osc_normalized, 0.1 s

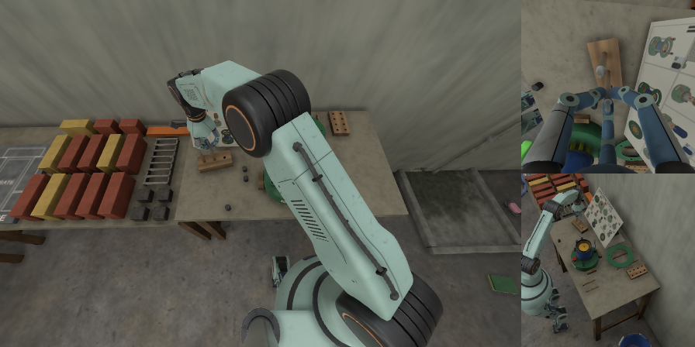R 480 416 149, 0 1 -100, 91 -42 0, 9, tips 0 -12 147, 9 6 147, -12 7 147. Base. Head 0 62. Camera 35 210 747, 46 0 -89, 0 -100 0

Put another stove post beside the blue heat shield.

[0.000, 0.000, 0.022, 0.000, 0.000, 0.000, 1.00, 0.000, 0.026, -0.017, -0.028, -0.014, -0.024, 0.030, -0.018, -0.022, 0.000, 0.000, 0.000, 0.000, 0.000]
